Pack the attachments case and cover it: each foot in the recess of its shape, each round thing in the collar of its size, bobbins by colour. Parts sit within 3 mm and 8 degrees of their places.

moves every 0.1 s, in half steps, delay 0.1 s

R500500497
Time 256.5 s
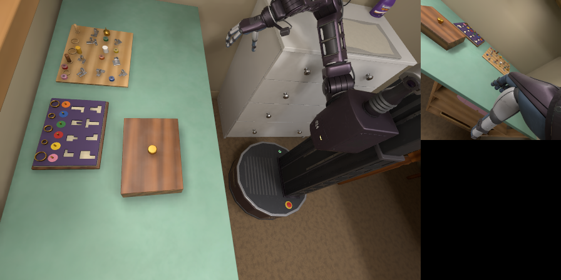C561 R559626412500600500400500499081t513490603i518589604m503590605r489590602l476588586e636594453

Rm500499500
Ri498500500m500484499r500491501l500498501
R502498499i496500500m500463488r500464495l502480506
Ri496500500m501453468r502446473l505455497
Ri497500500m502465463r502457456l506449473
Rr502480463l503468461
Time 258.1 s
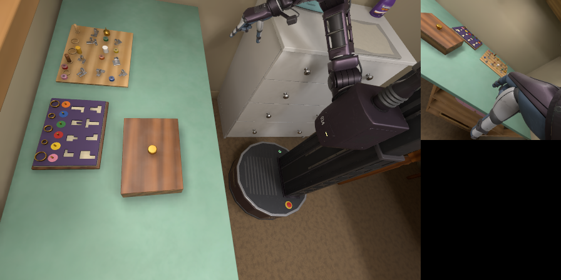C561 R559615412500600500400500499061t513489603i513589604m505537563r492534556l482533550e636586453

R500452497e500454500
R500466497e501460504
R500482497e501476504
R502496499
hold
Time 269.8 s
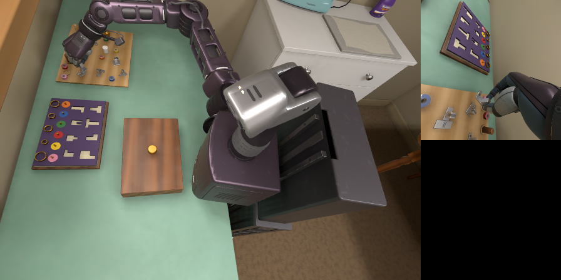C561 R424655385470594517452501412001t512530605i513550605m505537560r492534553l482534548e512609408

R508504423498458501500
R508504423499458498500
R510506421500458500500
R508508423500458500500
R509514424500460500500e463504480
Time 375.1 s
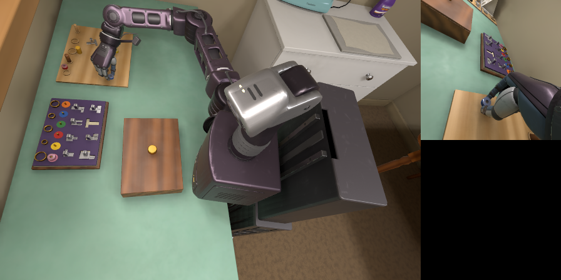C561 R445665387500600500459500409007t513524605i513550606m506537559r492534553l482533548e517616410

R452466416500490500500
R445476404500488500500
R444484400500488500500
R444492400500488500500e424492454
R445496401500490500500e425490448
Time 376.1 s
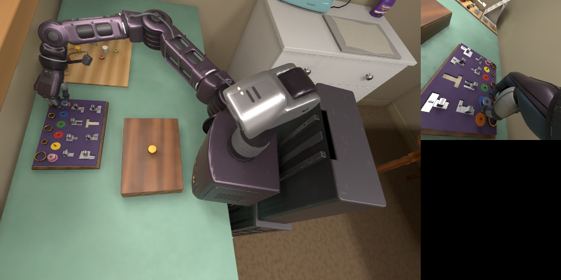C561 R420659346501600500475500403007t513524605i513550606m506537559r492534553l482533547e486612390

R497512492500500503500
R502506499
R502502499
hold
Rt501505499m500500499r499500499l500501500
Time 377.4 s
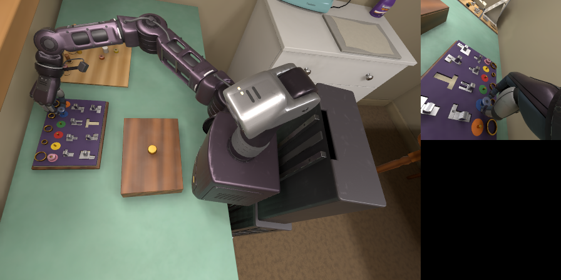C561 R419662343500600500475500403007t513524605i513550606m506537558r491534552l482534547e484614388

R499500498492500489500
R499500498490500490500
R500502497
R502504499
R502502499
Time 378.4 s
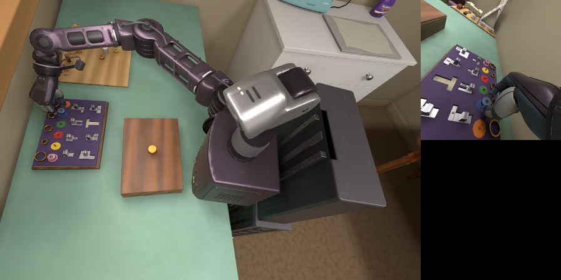C561 R418664343508599493475495403007t513524605i513550606m506537558r491534552l482534547e482617386

R502508499
R502506499
R502504499
hold
hold
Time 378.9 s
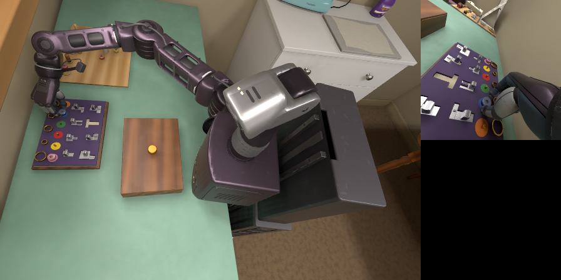C561 R418666343508599493475495403007t513524605i513550606m506537558r491534552l482534547e482618386

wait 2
Rt501503499i500498499
R502500496t500501500i500499500
Rt500498500i500502500
R502500499t500495500i500504500
Rt500491500i500512499m500500501r500500501l500500501
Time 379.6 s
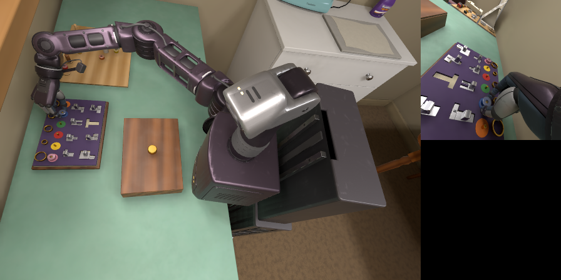C561 R418666343507599493475495403008t513523605i513551606m506537558r491534552l482534547e482618386

R502496499i500510499m500500502r500500502
R503482500i499506499m500499503l500500501
R504466509500502500500t499499500i499501500r500500502l500500501
R509458536503508500500t500504500i500499500m500500502
R514462567503512500500i500499500l500500501e535476534
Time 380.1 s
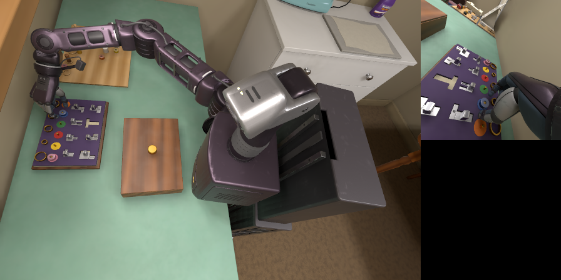C561 R418663344507599493475495403021t513515605i513561605m506536561r491534554l482534548e482617386

R520472592502518503500r500500501e543480545
R522480602502522503500e550488548
R523488607504524502500e553498546
R520492606505524504500e548498539
R522500608505524504500e545500534
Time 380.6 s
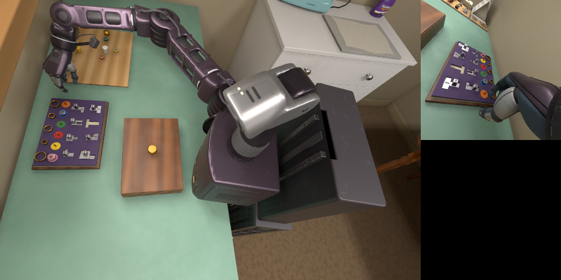C561 R423656366505600494460496408017t513519605i513560605m506537562r491534555l481534549e493613397

R522502608504524502500e540502528
R522504608504524502500e536504523
R522510608506526501500e536502519
R522518605507524503500
R520524599507524503500
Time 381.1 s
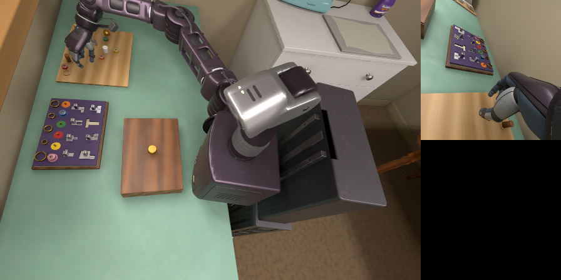C561 R428658393502600497441498419017t513519605i513560605m506537562r491534555l481534549e503613404

R518534583504518502500
R513538562503514500500
R509536536
R502528513
R500520500
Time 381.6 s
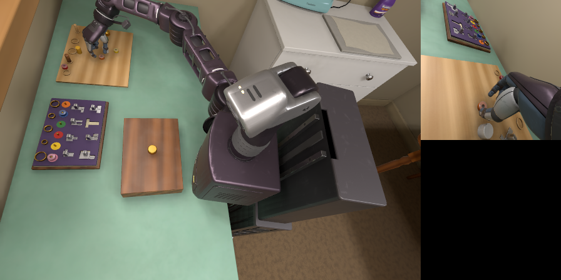C561 R431666413500600499430500428017t513519605i513560605m506537562r491534555l481534549e506617405

R500512497
hold
R502502499
hold
R500498497
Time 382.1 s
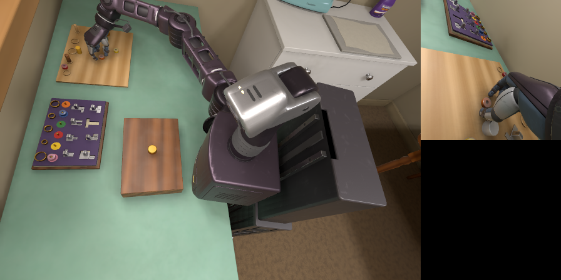C561 R431669413500600500430500428017t513519605i513560605m506537562r491534555l481534549e505618405

hold
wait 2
Rt499506500i500495500l501499501
R500500497
Rt500506500i500495500
Rt500506500i500495500
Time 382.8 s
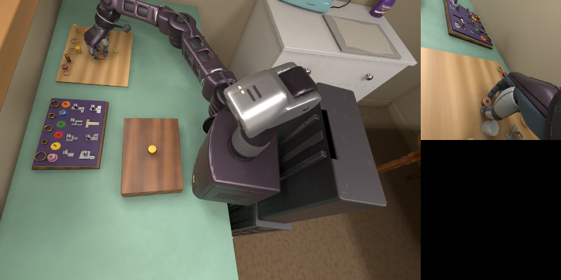C561 R431669413500600500430500428010t512524605i513556605m506537562r491534555l482533550e505619405

Rt500506500i500495500
Rt500506499i501494500
Ri500496499
R502498496i501496498m500500498r500500498l500500498
R502488496
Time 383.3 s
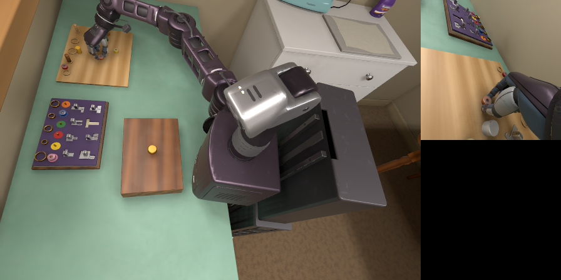C561 R431669413500600500430500428005t512527605i513553606m506537562r491534555l482533550e505619405

R501476494m500500497r500500497
R496464478498498501500l500501498
R491460454500494500500
R486460426500488500500
R482468407500484500500e491482494
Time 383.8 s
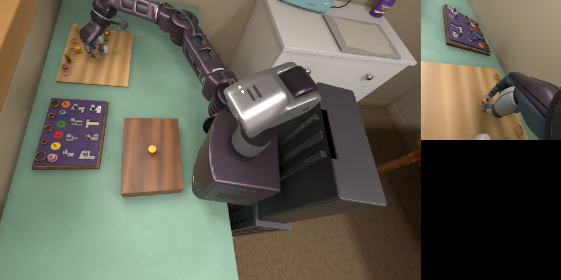C561 R430663407500600500432500426005t513527605i513553605m506537559r491534552l482534547e506616405

R479476396500482500500e483480490
R477482390500480500500
R478488388500480500500
R477494390500482500500
R478498392498482501500
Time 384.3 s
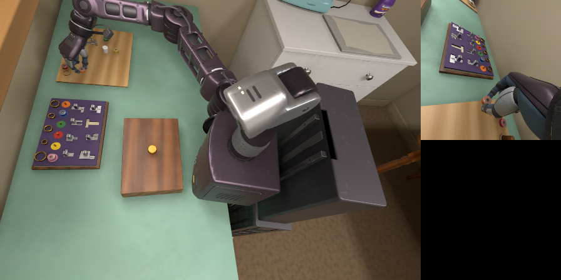C561 R424658381500600500445501416005t513527605i513553605m506537559r491534552l482534547e501613402

R478500392498482501500
R480504398500482500500e459496468
R483508411500484500500e458494466
R488512432
R491516454498496501500
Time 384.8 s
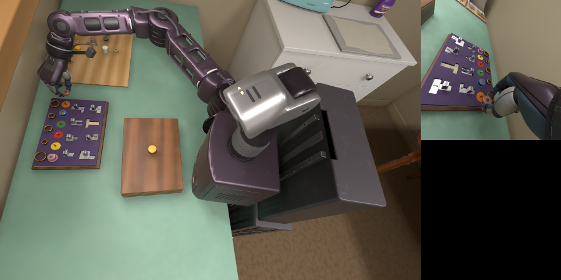C561 R419659357500600500458500409005t513527605i513553605m506537559r491534552l482534547e491612395

R497514475
R500512490t501504498m500500499r500501499
hold
hold
hold
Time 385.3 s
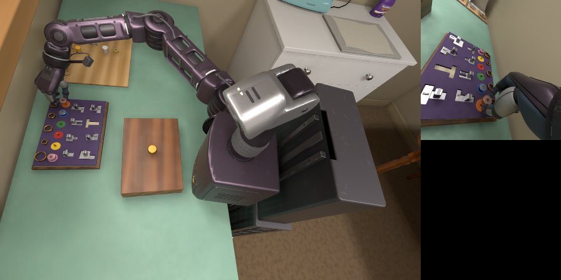C561 R418662352500600499459500409005t513527604i513553605m506537558r491535551l482534547e488613393

hold
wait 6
R500500500497500500500
R501500502493500497500
R501500504490500497500
R501500504490500497500
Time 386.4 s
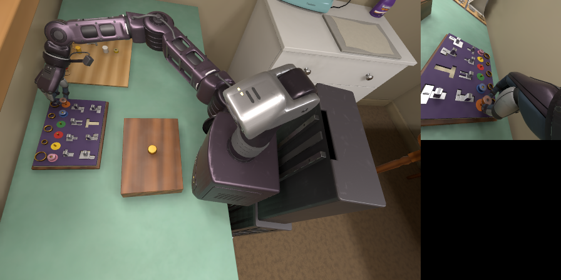C561 R418662353501600496459497409005t513527604i513553605m506537558r491535551l482534547e488614393

R501504502
R502506499
hold
R500502497
R500502497
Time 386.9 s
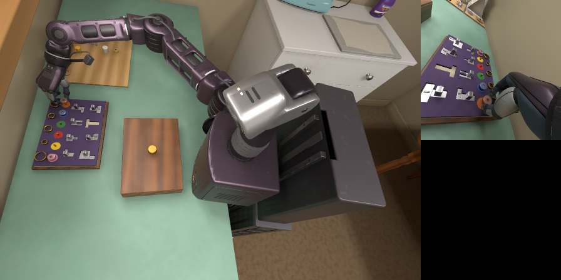C561 R418663353502600493459495409005t513527604i513553605m506537558r491535551l482534547e488616393

R502504499
R503506498
R503506498
R502508499
R502508499
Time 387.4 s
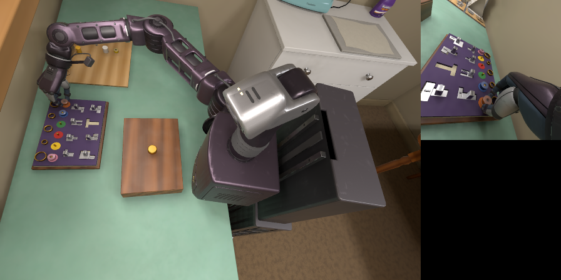C561 R418665353502600493459495409005t513527604i513553605m506537558r491535551l482534547e488617393

hold
hold
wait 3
R502500499t500502500i500498500
Rt500499500i500499500
Rt500498500i500502500
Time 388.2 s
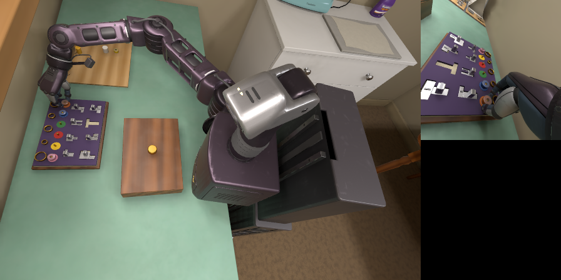C561 R418666353502600493459495409006t513527604i513554605m506537558r491535551l482534547e488617393

R500500497t500496500i500504500
Rt500493500i500506500m500500501r500500501l500500501
R502498499t500492500i500504500m500500502r500500502l500499502
R504482502t500492500r500499503
R507464513t500493500m500500503l501499502
